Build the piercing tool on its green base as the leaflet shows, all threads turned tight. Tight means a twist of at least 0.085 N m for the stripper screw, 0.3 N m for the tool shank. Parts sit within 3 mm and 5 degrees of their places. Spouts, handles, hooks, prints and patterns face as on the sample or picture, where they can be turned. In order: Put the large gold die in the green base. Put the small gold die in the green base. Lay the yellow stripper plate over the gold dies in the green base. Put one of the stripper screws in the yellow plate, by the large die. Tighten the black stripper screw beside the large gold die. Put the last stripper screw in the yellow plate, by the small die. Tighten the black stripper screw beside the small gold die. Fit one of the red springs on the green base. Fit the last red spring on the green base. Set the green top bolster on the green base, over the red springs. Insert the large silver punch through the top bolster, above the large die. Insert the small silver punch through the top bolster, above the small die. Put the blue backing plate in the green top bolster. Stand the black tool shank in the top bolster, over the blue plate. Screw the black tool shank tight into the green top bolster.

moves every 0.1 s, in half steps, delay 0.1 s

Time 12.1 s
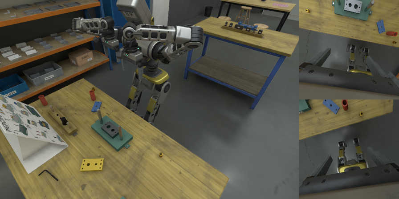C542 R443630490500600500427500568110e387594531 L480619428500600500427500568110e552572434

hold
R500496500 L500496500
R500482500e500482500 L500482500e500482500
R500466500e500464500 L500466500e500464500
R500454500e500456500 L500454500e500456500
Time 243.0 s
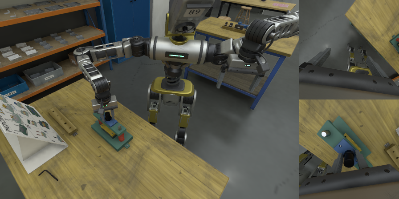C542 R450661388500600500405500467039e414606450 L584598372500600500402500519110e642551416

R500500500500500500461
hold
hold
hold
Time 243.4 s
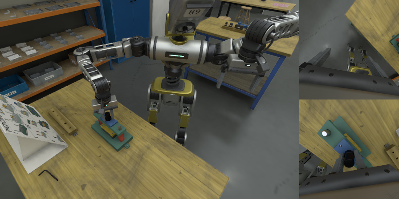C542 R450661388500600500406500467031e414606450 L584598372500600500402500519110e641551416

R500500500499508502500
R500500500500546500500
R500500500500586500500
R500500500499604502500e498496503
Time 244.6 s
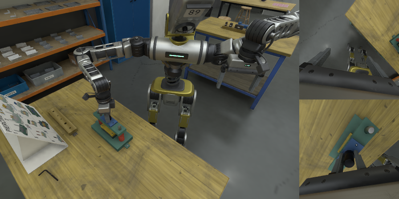C542 R450661388500600500497500600031e414606450 L584598373500600500402500519110e641551416

R500500500500610500500
R500500500500610500500
R501500498500608500500
R501500498500608500500
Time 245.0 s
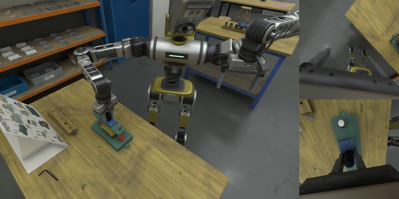C542 R450661388500600500571500570031e414607450 L584598372500600500402500519110e641551416

R501500498500610500500
R500500500498610499500
R500500500498610499500e500494500
R500500500500610500500
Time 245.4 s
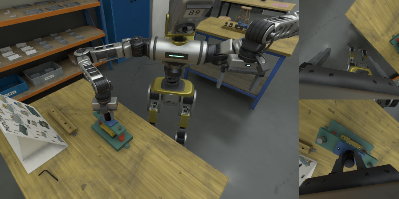C542 R450662388500600500600500495031e414608450 L584598372500600500402500519110e641551416

R501500498499608497500
R501500498498608499500
R500500500498610499500
R498500499498610499500
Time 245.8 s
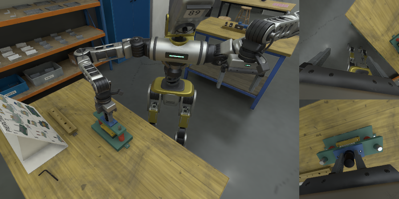C542 R450662388500600500565500424031e414607450 L584598372500600500402500519110e641551416

R498500499498610499500
R498500499498610499500
R500500500498608499500
R500500500498608499500e500494500
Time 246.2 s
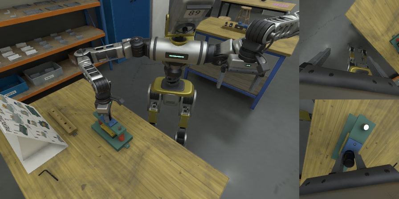C542 R450662388500600500498500400031e414608450 L584598372500600500402500519110e641551416

R500500500498602499500
R500500500498564499500
R500500500498524499500
hold
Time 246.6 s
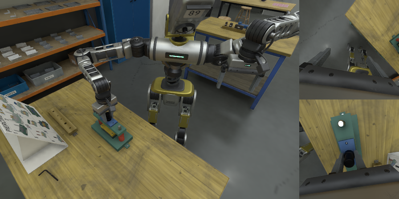C542 R450662388500600501436500423031e414608450 L584598372500600500402500519110e641551416

hold
R500500500498498499510
R500500500498498499508
R500500500500492500500
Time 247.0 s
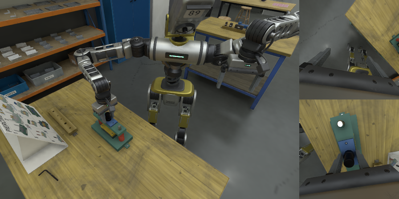C542 R450662388500600500435500424041e414608450 L584598372500600500402500519110e641551416

R500500500499454502500
R500500500499414502500
R500500500500396500500
R500500500500392500500
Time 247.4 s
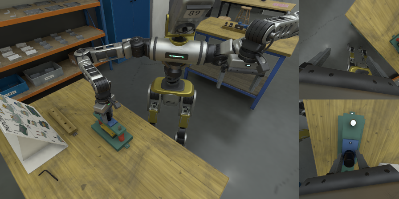C542 R450662388500600500473500404039e414608451 L584598372500600500402500519110e641551416

R500500500500390500500
R500498500500390500500
R500498500500390500500e499494502
R501500498500390500500
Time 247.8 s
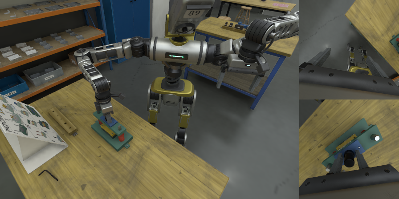C542 R450662388500600500543500410039e414608451 L584598372500600500402500519110e641551416

R500500500499392502500
R500502500499392502500
R498500499500390500500
R500500500500390500500
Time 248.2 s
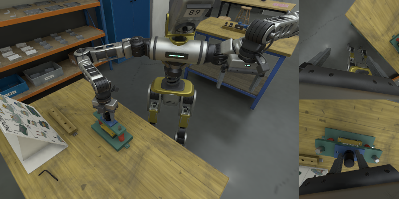C542 R450662388500600500598500480039e414608450 L584598372500600500402500519110e641551416

R500500500500392500500e498494503
R500498500500392500500
R500498500500390500500
R500500500500390500500
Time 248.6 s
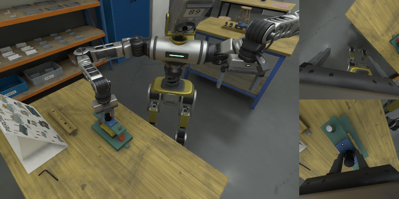C542 R450661388500600500587500549039e414607450 L584598372500600500402500519110e641551416

R500500500500392500500
R500500500500392500500
R500500500500390500500
R500500500500390500500e499490497
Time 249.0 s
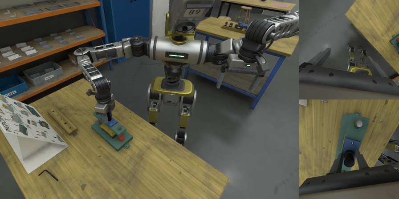C542 R450661388500600500513500599039e414607450 L584598372500600500402500519110e641551416

R500500500500390500500
R500498500500392500500
R500500500500392500500
R500500500499390502500
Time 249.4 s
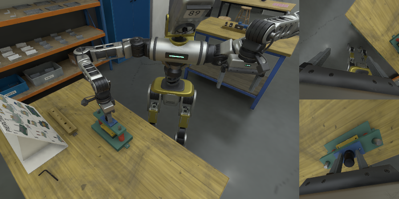C542 R450661388500600500436500577039e414606450 L584598372500600500402500519110e641551416

R500500500499390502500
R500500500500390500500
R500500500500392500500
R500500500500400500500
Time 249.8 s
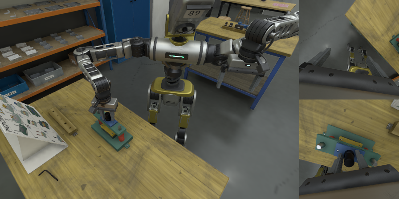C542 R450661388500600500400500504039e414606450 L584598372500600500402500519110e641551416

R500500500500436500500
hold
R500500500500496500500
R500500500500500500461
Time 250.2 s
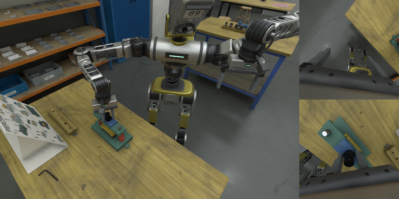C542 R450661388500600500406500467039e414606451 L584598372500600500402500519110e641551416

hold
hold
hold
R500500500500508500500
R500500500500546500500e500496500
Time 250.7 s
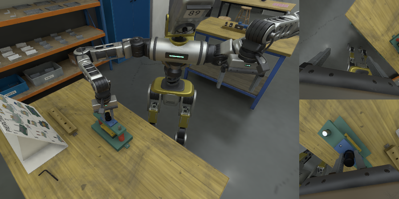C542 R450661388500600500406500467031e414606451 L584598372500600500402500519110e641551416

R500500500500586500500
R500500500500604500500
R500500500500608500500
R500500500500610500500
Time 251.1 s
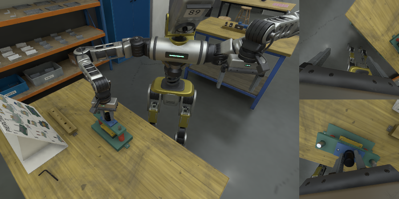C542 R450661388500600500402500519031e414606451 L584598372500600500402500519110e641551416

R500500500501610498500e500498500
R500500500501610498500
R500500500500610500500
R500500500500608500500
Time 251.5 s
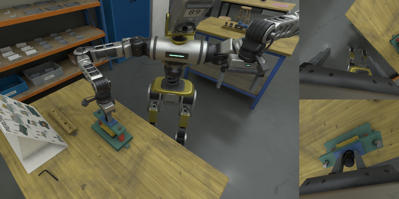C542 R450661388500600500448500585031e414606450 L584598372500600500402500519110e641551416

R500500500500608500500
R500500500499610497500e500496500
R501500498498610499500
R501500498500610500500
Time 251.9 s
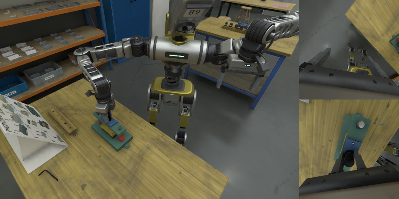C542 R450661388500600500527500596031e414607450 L584598372500600500402500519110e641551416

R501500498500608500500
R501500498500608500500
R500500500500610500500
R501500498498610499500
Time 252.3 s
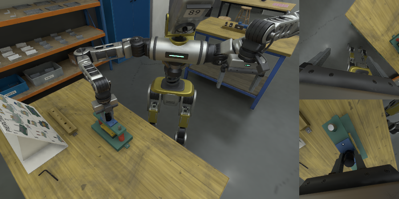C542 R450661388500600500589500546031e414607450 L584598373500600500402500519110e641551416

R501500498498610499500e499496502
R501500498498608499500
R499500497498608499500
R498500499498610499500
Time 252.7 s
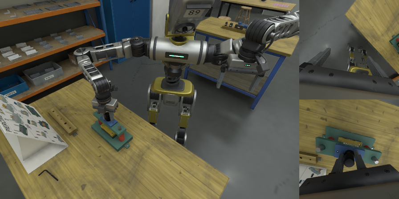C542 R450661388500600500594500466031e414607450 L584598373500600500402500519110e641551416

R498500499498610499500
R498500499498610499500
R498500499498610499500
R498500499498610499500e500494500
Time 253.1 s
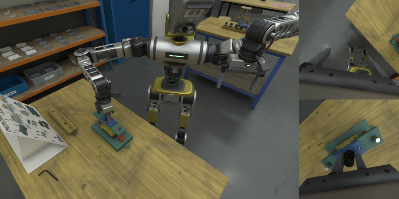C542 R450662388500600500548500412031e414608450 L584598372500600500402500519110e641551416

R498500499498610499500
R498500499498608499500
R500500500498602499500
R500500500498564499500
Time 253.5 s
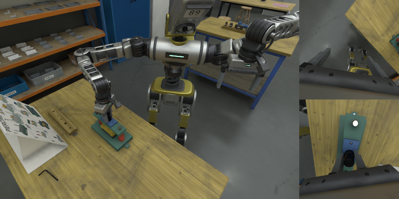C542 R450662388500600500468500405031e414608450 L584598372500600500402500519110e641551416

R500500500500522500500
hold
hold
R500500500500500500510
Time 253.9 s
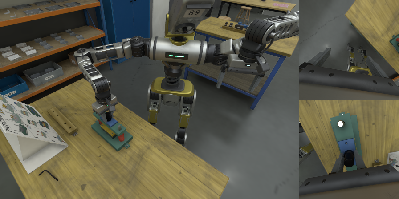C542 R450662388500600500435500424031e414608450 L584598372500600500402500519110e641551416

R500500500500500500508
R500500500500492500500
R500500500499454502500
R500500500499414502500
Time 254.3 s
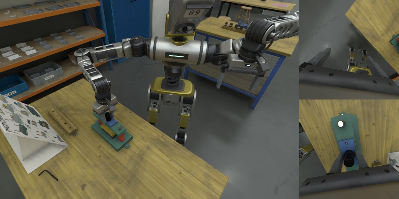C542 R450662388500600500435500424039e414608450 L584598372500600500402500519110e641551416

R500500500500396500500
R500500500500392500500
R500500500500390500500
R500500500500390500500e499494502
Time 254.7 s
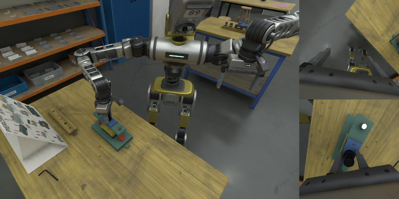C542 R450662388500600500503500400039e414608450 L584598372500600500402500519110e641551416

R500500500500392500500
R500500500499392502500
R500500500499390502500
R500500500500390500500
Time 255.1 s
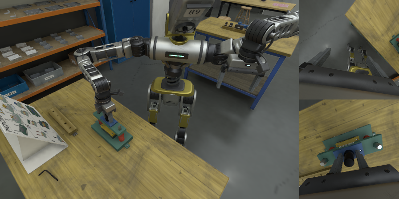C542 R450662388500600500568500427039e414608450 L584598372500600500402500519110e641551416

R500500500500392500500
R500500500500392500500
R500500500500390500500e499490497
R500500500500390500500
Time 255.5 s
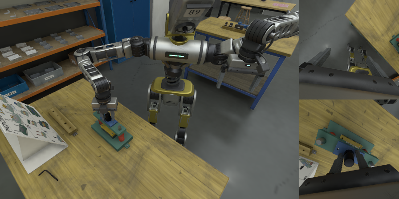C542 R450662388500600500599500511039e414608451 L584598372500600500402500519110e641551416

R500498500500392500500
R500498500500392500500
R500500500500390500500
R500500500500390500500
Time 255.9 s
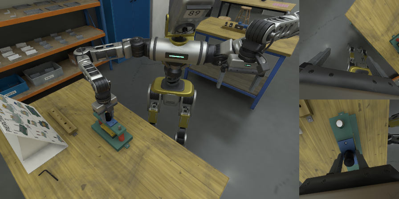C542 R450661388500600500560500580039e414607450 L584598372500600500402500519110e641551416

R500500500500392500500
R500500500500392500500
R500500500499392502500
R500500500499390502500e500492500
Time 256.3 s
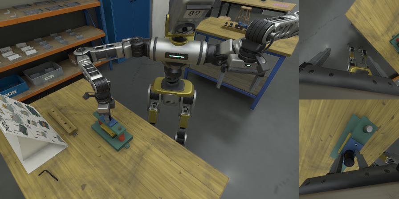C542 R450661388500600500482500598039e414607450 L584598372500600500402500519110e641551416

R500500500500390500500
R500500500500392500500
R500500500500392500500
R500500500500390500500
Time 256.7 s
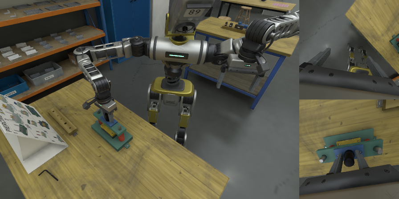C542 R450661388500600500416500554039e414606451 L584598373500600500402500519110e641551416

R500500500502390501500
R500500500500400500500
R500500500500438500500
R500500500500478500500
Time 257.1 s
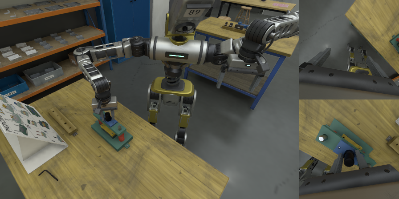C542 R450661388500600500403500477039e414606450 L584598372500600500402500519110e641551416

hold
R500500500500500500461
hold
hold
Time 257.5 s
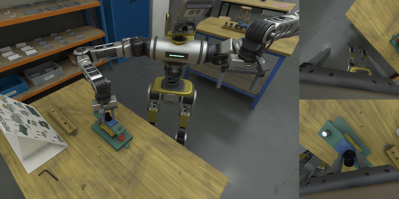C542 R450661388500600500405500467039e414606450 L584598372500600500402500519110e641551416

hold
R500500500500508500500
R500500500500546500500
R500500500500586500500
